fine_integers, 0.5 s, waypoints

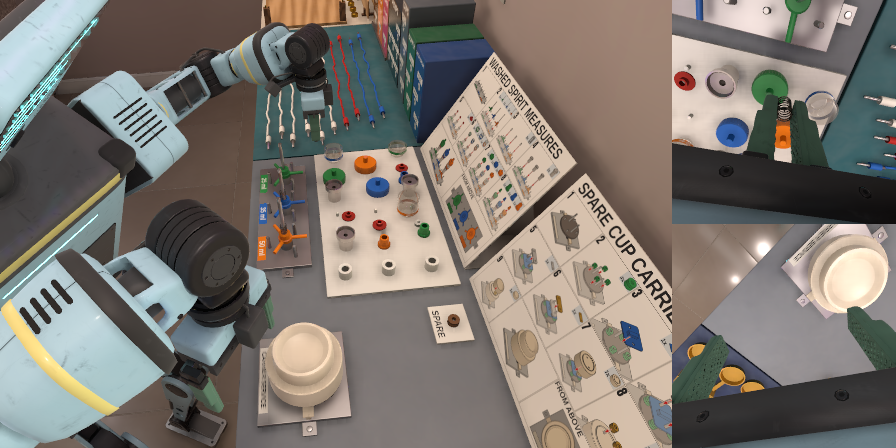R 497 -22 237, 0 0 -100, 0 100 0, 110. L 300 575 140, 0 1 -100, -49 87 0, 14. Base. Camera 737 -219 755, -31 63 -71, 91 41 -4
49665,-2206,23696,-8,-31413,-9,11000,30045,57496,13968,-7981,30334,93,1351,0,0,0

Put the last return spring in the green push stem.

49668,-2204,23713,-6,-31422,-6,11000,23210,53270,15985,-7950,30478,-3,911,21,44,6
